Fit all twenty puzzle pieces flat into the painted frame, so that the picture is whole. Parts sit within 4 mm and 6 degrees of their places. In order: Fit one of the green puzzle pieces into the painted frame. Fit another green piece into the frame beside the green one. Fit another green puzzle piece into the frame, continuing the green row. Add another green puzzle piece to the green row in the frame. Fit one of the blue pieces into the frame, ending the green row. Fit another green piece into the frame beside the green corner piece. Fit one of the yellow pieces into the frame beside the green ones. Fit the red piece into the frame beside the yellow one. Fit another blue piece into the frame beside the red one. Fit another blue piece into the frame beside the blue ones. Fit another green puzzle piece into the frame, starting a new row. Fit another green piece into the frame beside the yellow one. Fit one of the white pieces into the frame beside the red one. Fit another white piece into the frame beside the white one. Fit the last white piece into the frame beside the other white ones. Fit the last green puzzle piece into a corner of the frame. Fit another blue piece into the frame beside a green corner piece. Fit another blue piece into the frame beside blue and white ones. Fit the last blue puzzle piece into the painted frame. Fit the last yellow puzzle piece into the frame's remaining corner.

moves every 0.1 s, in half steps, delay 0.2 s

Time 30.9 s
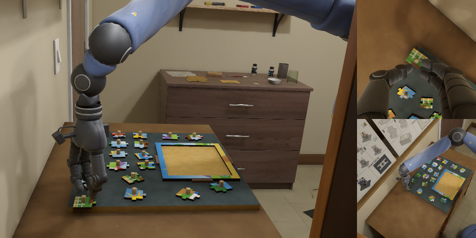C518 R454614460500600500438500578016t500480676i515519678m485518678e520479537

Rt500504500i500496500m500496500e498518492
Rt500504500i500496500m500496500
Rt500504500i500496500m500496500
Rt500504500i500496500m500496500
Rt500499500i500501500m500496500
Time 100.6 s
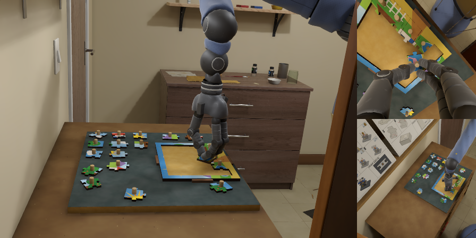C518 R530607512500600500580500440003t500486677i515514679m485511678e524466605

R536518483500458498500
R520518492500478500500
R510516498
R504510500
R502506498
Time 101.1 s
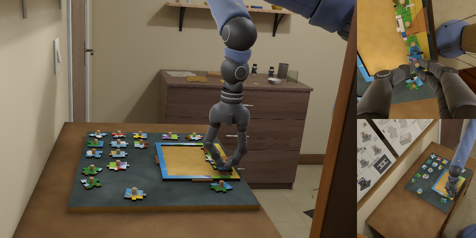C518 R542611507500600501599500488003t500486677i515514679m485511678e522467595

hold
hold
hold
hold
hold
R502498500500498500500
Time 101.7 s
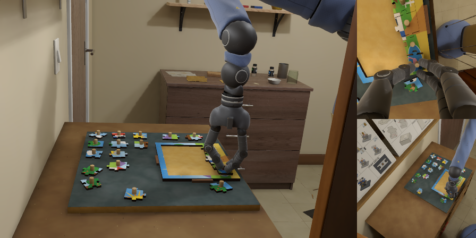C518 R542613507500600500599500488003t500486677i515514679m485511678e521469595

R502498502
R502498502500498500500
hold
hold
R502500498
R502504498
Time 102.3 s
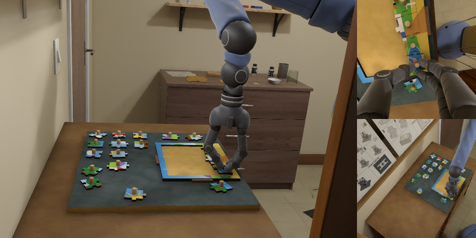C518 R542613508500600500599500490003t500486677i515514679m485511678e521469596

R502506500
R502506500
R502506500
R502504498
R502502498
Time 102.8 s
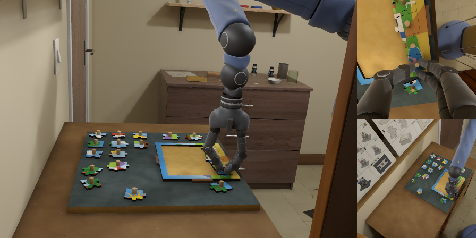C518 R542614508500600500599500490003t500486677i515514679m485511678e521470596

R502500498
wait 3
R502500498
Rt500501500i500499500
Rt500499500i500501500m500501500
Rt500498500i500503500m500503500
R502498498t500496500i500504500m500504500
R502494498t500495500i500505500m500505500
R502490498t500492500i500508500m500509500
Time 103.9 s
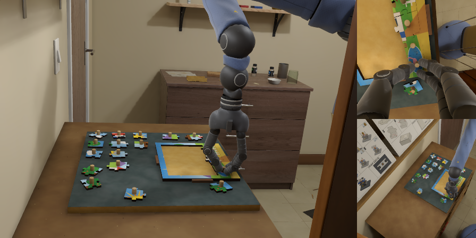C518 R542615508500600500599500490005t500485677i515514679m485511678e520471596

R502486500i500506500
R502480500i500503499e506482508
R500474502500498500500
R486472510500492500500
R466476523500484500500
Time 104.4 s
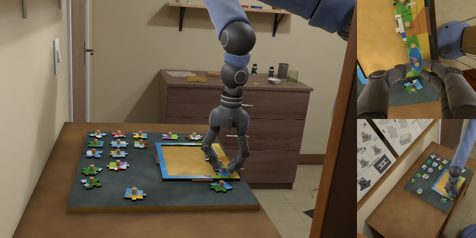C518 R542613508500600500599500490022t500477677i515522678m485521678e521469596

R439484543500472500500t500501500
R419492562500460500500e525488572
R403496572500454500500
R397496576500450500500
R395496578500448502500
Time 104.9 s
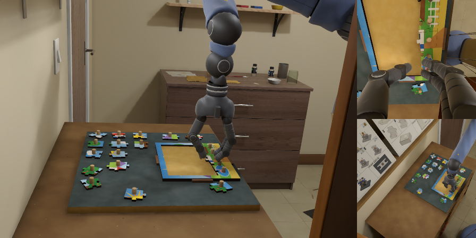C518 R530608517500600500600500510022t500477677i515522678m485522678e526464608

R395496578500448502500e519524570
R395496580502450502500e515530560
R395498580502450502500e513536556
R399500574500452502500e511538548
R409502568500456504500
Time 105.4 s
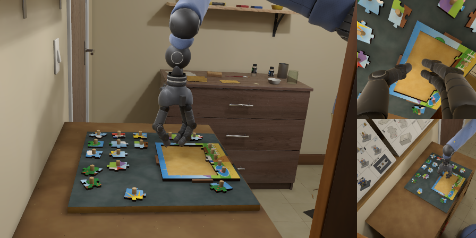C518 R501608538501600500585499553022t500477677i515522678m485522678e532466627

R431504553502466504500
R455506533502476502500e498522510
R478508512e496536514
R494508504500496502500e496536512
Re498520506
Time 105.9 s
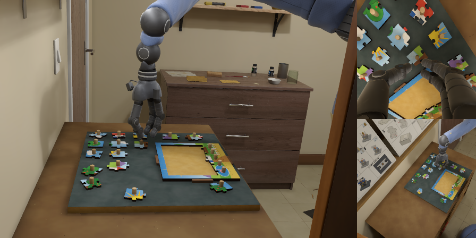C518 R480609555501600500561500579022t500477677i515522678m485522678e534472634

R504500498
hold
hold
hold
R502502498t500506500i500496500m500495500
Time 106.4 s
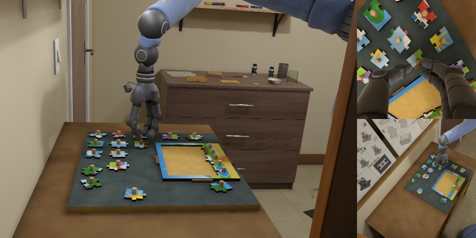C518 R479611555500600499559500580022t500477677i515522678m485522678e533476636

R504510500
R504518502t500506500i500496500m500495500
R504520500t500506500i500496500m500495500
R504516498t500505500i500496500m500495500
R502508498t500506500i500496500m500495500
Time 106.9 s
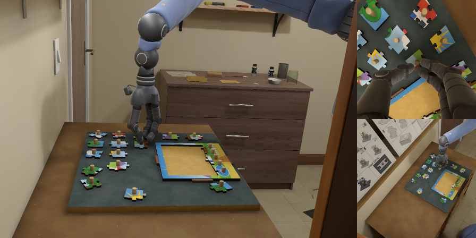C518 R479614556500600500559500580011t500484677i515518678m485517678e533478636

R502502498t500506500i500496500m500495500
Rt500500499i500501500m500495500
Rt500499499m500495500
Rt500503499i500498500m500501500
Ri500498500
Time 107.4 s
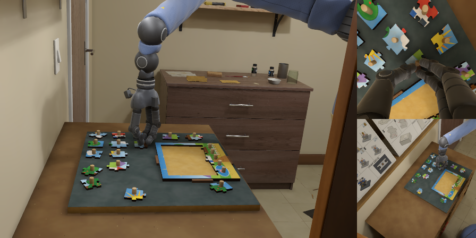C518 R479616556500600500559500580002t500488677i515516678m485509678e532480636

R502494498
R502490498i500498499m500501500
R502482498
R506470498500504500500
R514462498502512500500
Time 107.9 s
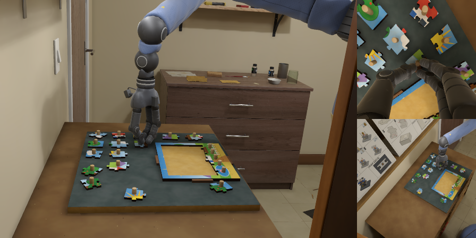C518 R479615556500600500559500580001t500490677i515517679m485511678e533479636

R534462495502532500500
R556466491500552500500
R570476491500568500500
R576488493500578500500
R578496491500582498500
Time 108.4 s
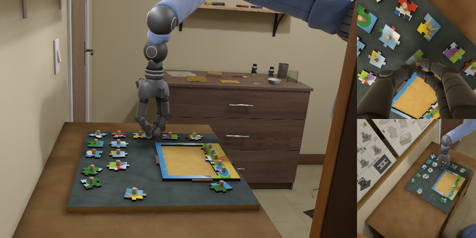C518 R488607555500600500580500560001t500490677i515517679m485511678e536477640

R580498490500582498500
R580500492500580498500
R578500495500580498500e510518520
R578504495500580498500e508514516
R572508495502574498500
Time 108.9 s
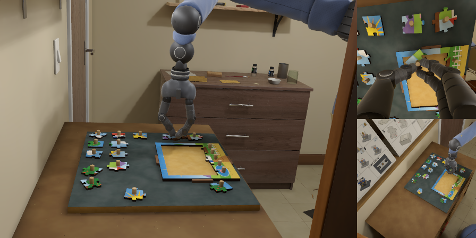C518 R508607553499600500600501491001t500490677i515517679m485511678e539482648

R558516497500558498500
R538520497500540498500
R518518498500520500500
R508514498
R504508498
